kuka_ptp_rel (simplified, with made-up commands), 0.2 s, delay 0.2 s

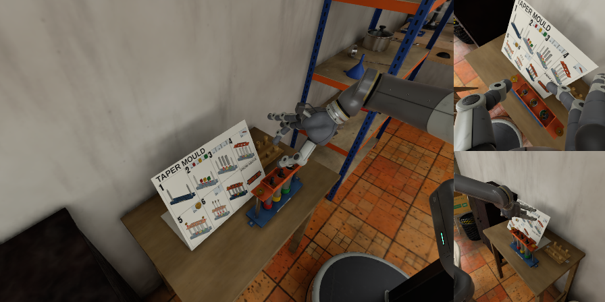R joints -66 54 -97 131 77 83 -38, 600 10 321, 62 22 -75, 42 -90 8, 69, tips 0 -47 176, 30 123 159, 0 45 178, -30 125 157. Torso joints 819. Base. Camera 529 552 822, 30 -65 -69, -91 -41 -1

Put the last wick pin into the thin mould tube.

END
